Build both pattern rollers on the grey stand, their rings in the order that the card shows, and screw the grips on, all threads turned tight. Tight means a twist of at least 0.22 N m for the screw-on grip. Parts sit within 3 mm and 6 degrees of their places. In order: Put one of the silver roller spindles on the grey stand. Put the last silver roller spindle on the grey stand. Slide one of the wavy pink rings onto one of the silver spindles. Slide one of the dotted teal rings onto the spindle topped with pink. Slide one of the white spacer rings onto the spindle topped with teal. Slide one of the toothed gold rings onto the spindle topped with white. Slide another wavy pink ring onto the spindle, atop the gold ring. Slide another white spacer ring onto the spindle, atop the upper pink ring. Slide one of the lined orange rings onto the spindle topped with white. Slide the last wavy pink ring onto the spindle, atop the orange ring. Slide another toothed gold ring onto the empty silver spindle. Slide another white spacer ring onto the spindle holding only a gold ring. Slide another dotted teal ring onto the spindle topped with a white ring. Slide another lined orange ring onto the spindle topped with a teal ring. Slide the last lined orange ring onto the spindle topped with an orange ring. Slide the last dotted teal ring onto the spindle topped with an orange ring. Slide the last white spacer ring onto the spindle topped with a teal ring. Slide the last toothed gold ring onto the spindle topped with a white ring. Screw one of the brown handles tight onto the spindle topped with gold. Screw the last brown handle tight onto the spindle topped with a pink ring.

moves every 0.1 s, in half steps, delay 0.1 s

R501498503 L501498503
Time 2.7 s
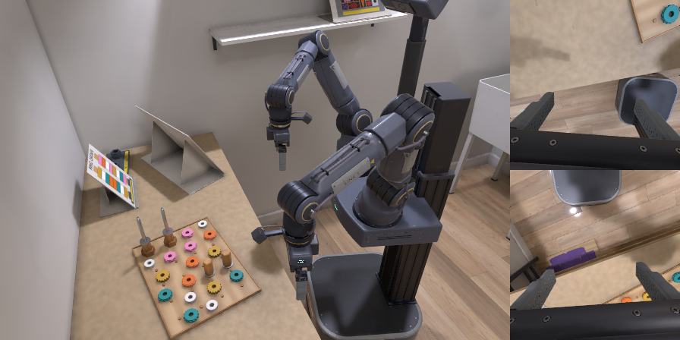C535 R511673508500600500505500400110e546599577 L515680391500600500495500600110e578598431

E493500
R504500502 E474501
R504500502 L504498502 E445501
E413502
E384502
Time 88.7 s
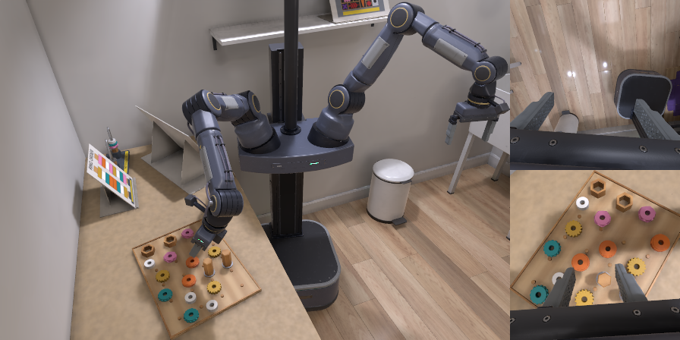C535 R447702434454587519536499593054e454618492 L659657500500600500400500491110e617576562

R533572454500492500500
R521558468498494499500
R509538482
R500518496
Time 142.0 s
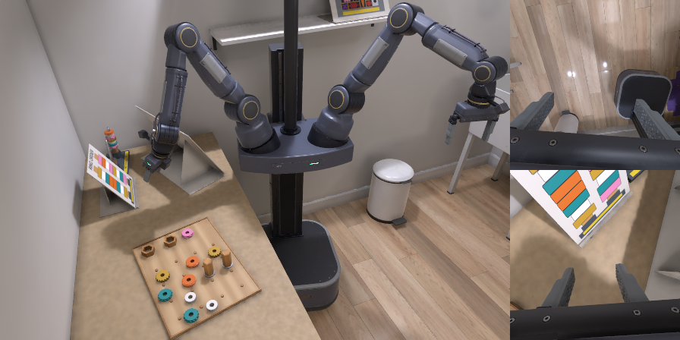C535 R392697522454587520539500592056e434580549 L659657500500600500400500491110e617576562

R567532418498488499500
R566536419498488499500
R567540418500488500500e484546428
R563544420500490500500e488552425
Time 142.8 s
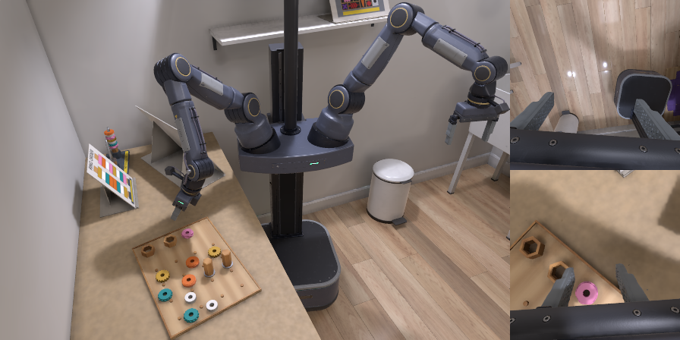C535 R419713488451587512524500597056e430597520 L659657500500600500400500491110e617576562

R518530478
R506514494
hold
hold
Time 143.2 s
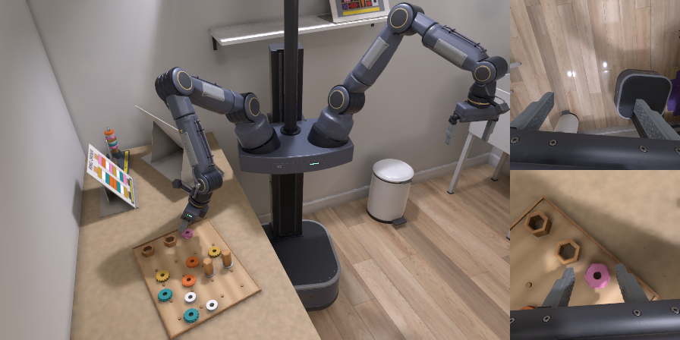C535 R424720482451586511520500598056e431604513 L659657500500600500400500491110e617576562

hold
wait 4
R500508504
R499518506
R499532506
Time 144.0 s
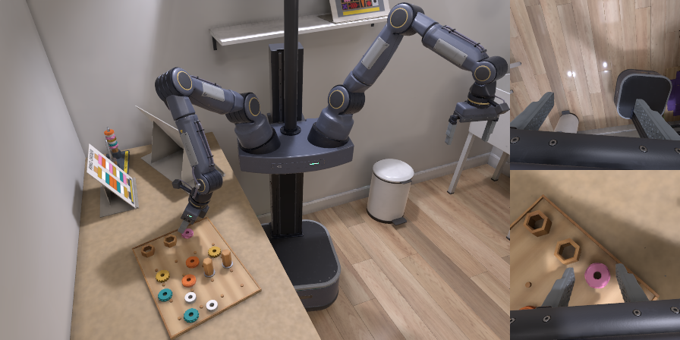C535 R424721482451587510520500598056e431604513 L659657500500600500400500491110e617576562

R498538504
R499534502
R499522502498500499460
R499510502498500499460
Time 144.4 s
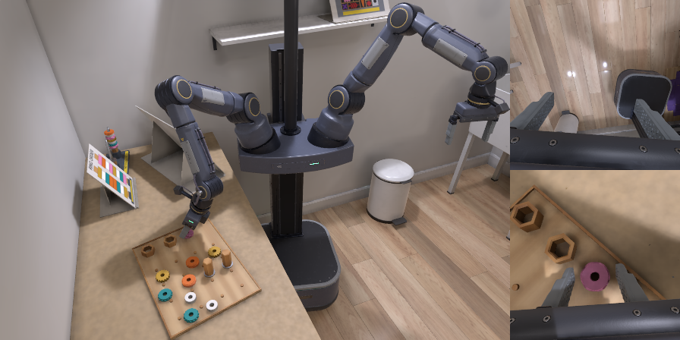C535 R424728482451587511520500598056e430609509 L659657500500600500400500491110e617576562

R501504503500498500460
R502502501500500500460
R502502501500500500490
R499502502500500500490
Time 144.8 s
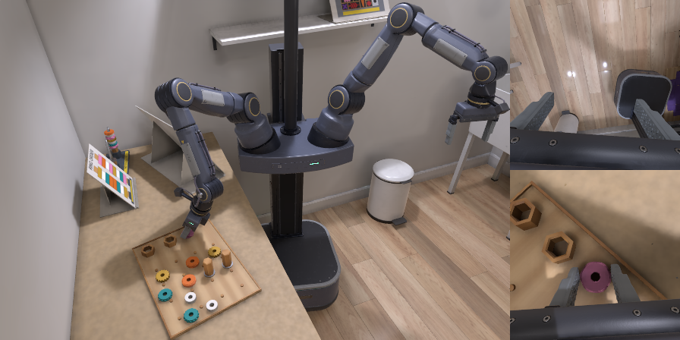C535 R424729482451587510520500598043e430610508 L659657500500600500400500491110e617576562

R499502502500500500490
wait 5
R501488503
R498476504
R492460511500502500500
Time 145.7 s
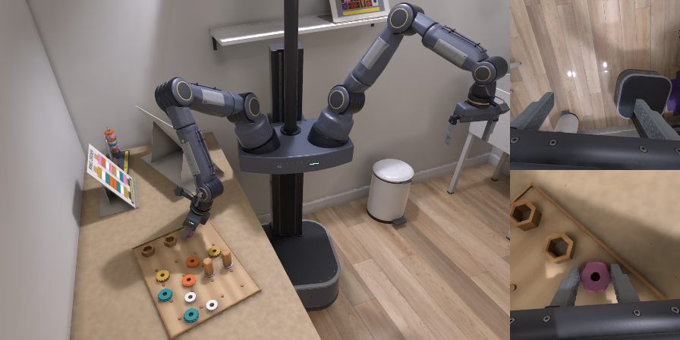C535 R424728483451587510520500598042e430610509 L659657500500600500400500491110e617576562

R481452526500504500500
R467444546500508500500e486450556
R451442562500510500500
R442444571500510500500
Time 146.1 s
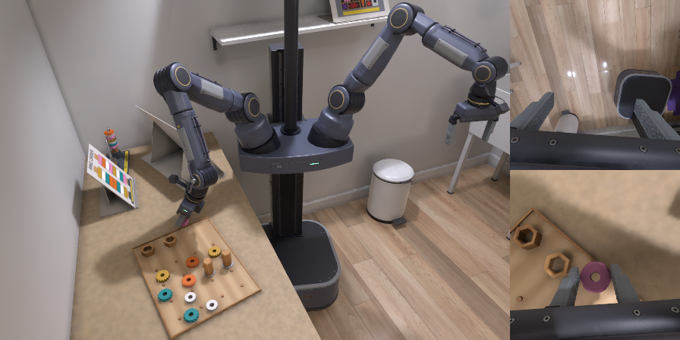C535 R419718489451587512524500597042e429601517 L659657500500600500400500491110e617576562

R442446575500510500500
R441450577502510501500
R438452578500512500500
R438456578500512500500
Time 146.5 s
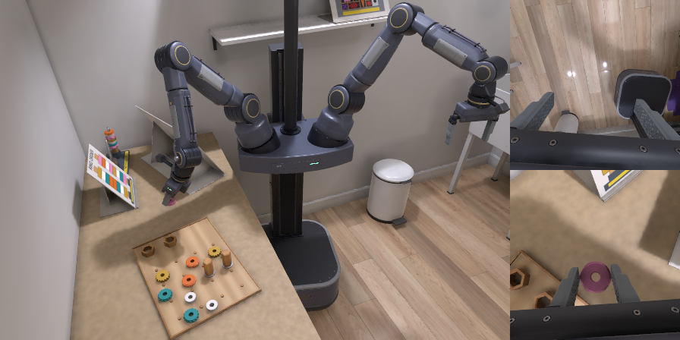C535 R406707505452587515531500595042e429589533 L659657500500600500400500491110e617576562

R438458582500510500500
R435462583502510501500
R434468585502512501500
R433472582500512500500
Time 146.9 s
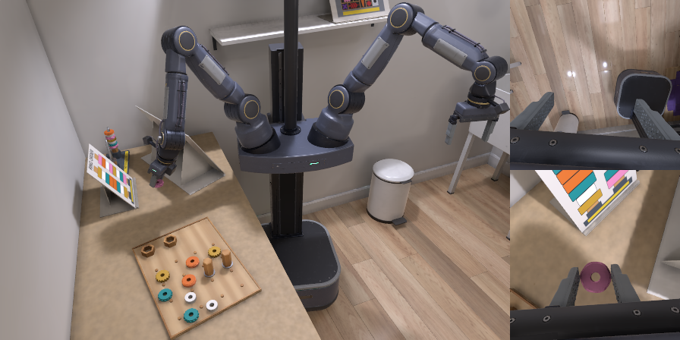C535 R393698521454587519538500592042e432581547 L659657500500600500400500491110e617576562

R435474583500510500500
R433474587500510500500
R434476585500510500500
R431476586500510500500
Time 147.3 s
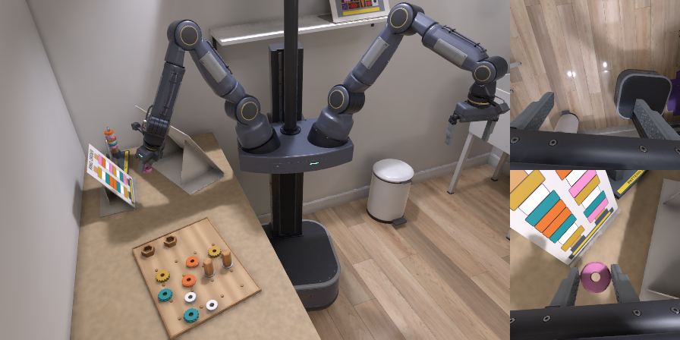C535 R379693539456587523545500589042e436577554 L659657500500600500400500491110e617576562

R432476584499510502500
R434474585499510502500
R434474585500510500500
R434476585502512501500
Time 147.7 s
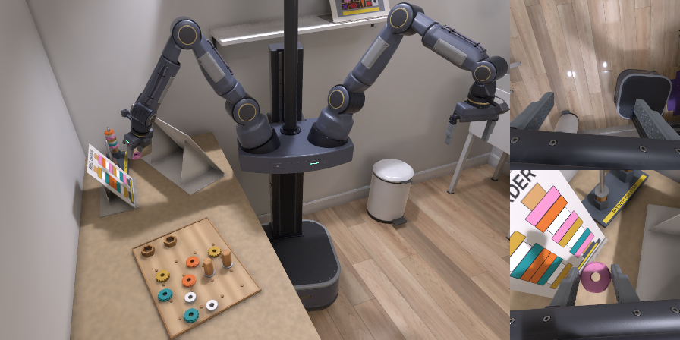C535 R365688556457587526552500585042e436576558 L659657500500600500400500491110e617576562

R434476585502512501500
R433476587500510500500
R433476587500510500500e471516525
R433480587500510500500
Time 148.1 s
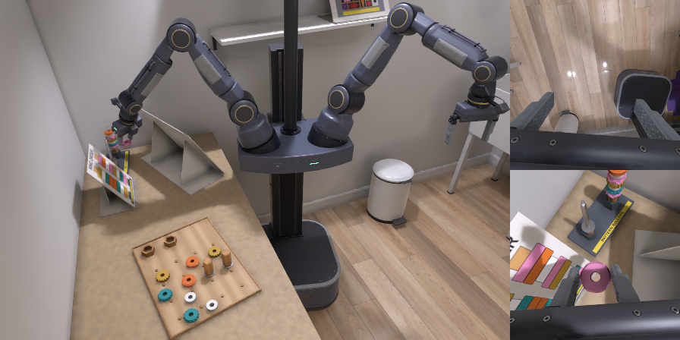C535 R351684574460587529559500581042e432579560 L659657500500600500400500491110e617576562

R433482587500510500500
R432486584499510502500
R435488583501510503500
R442492575502508501500
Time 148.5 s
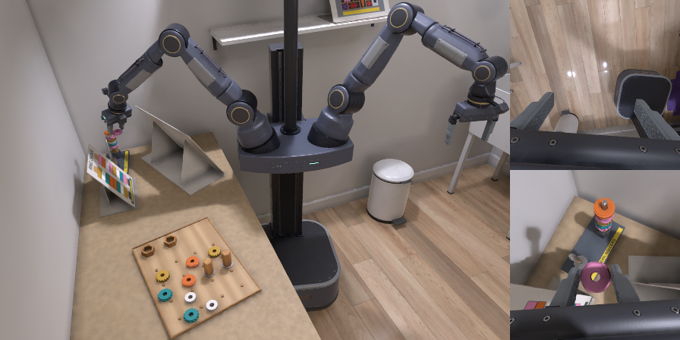C535 R337680592462587532565500576042e424584566 L659657500500600500400500491110e617576562

R449496566500508500500
R454498561500508500500
R455500560502508501500
R454506561502508501500
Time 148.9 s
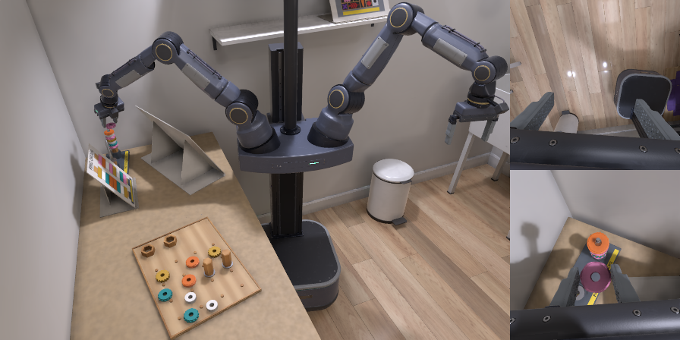C535 R326680605465587535569500572042e416592572 L659657500500600500400500491110e617576562

R453512563499508502500
R466516547499506502500
R481516526
R493508510502502501500
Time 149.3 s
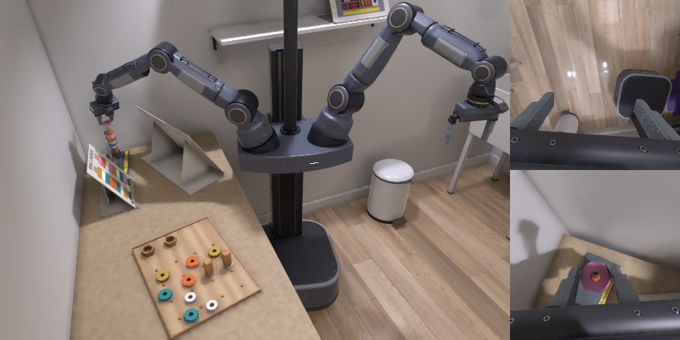C535 R318683616466587536573500569042e409602578 L659657500500600500400500491110e617576562

hold
hold
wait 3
R503498499
hold
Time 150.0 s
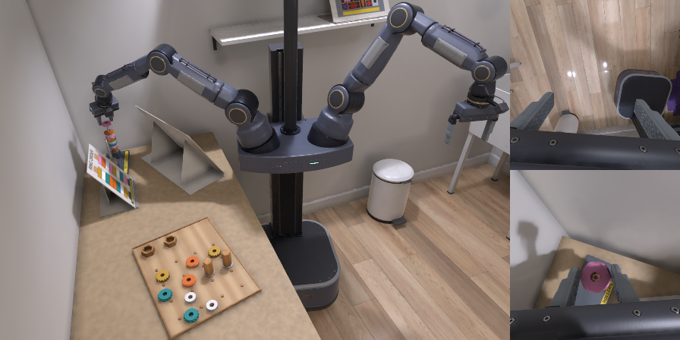C535 R317684617466586537573500568042e408604579 L659657500500600500400500491110e617576562

hold
hold
R500506500
R500516500
R500526500
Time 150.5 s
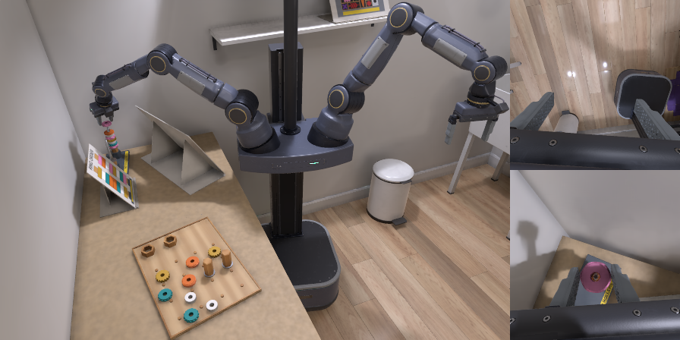C535 R317684617466586537573500568042e408604578 L659657500500600500400500491110e617576562

R502530501
R503528499
R503518499500500500513
R500510500
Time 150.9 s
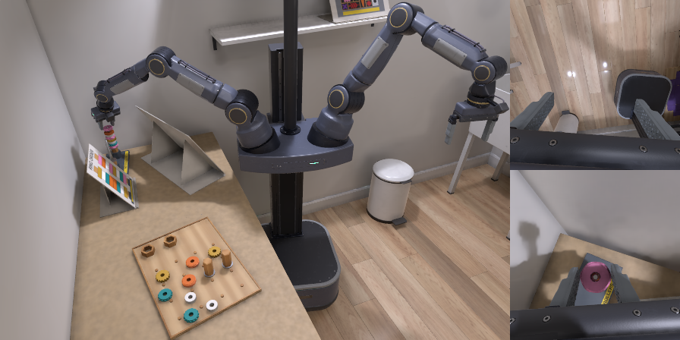C535 R317690617466587537573500568042e406606578 L659657500500600500400500491110e617576562

hold
R502502501
hold
hold
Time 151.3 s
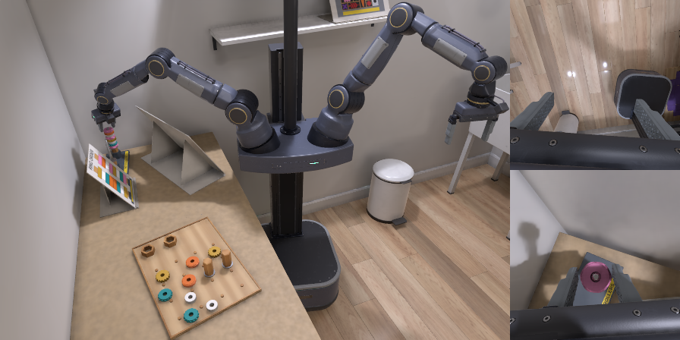C535 R317692617466587537573499568053e406607578 L659657500500600500400500491110e617576562

hold
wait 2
R502486501
R504474497500504500500
R522474480499516502500
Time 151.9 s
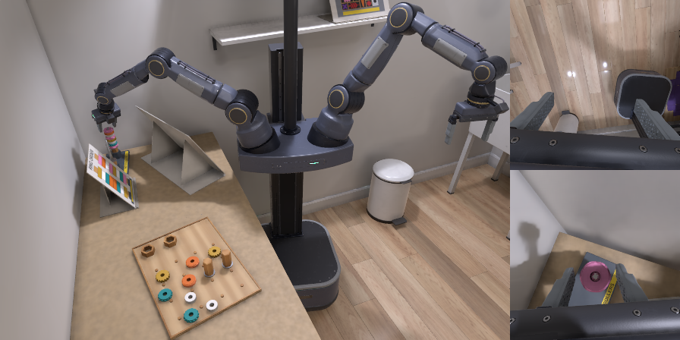C535 R317691617466587537573499568055e406607578 L659657500500600500400500491110e617576562

R542482459500528500500
R555488443500534500500
R558492438500536500500
R555496443500532500500
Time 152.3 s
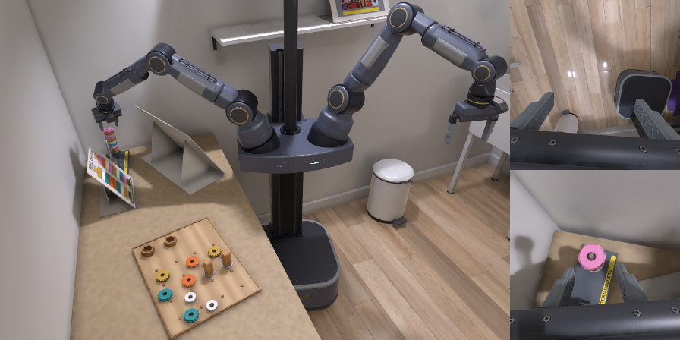C535 R324687609472587542584500555055e409601571 L659657500500600500400500491110e617576562

R552498449500530500500
R556500446498532499500
R564502435499538497500
R567504429501540498500
